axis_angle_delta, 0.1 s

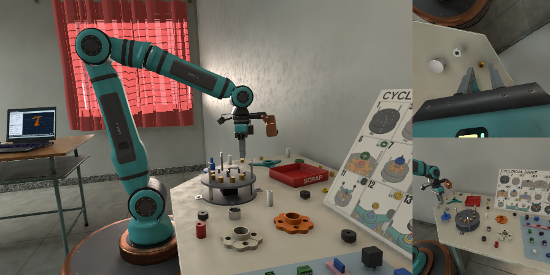R 432 100 36, 0 0 -100, 1 100 0, 33. Camera 490 -923 282, -19 97 -17, 98 18 -6

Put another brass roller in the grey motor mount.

position: -0.2 0.1 -0.8; rotation: 0.81 -0.03 -0.59 0.1
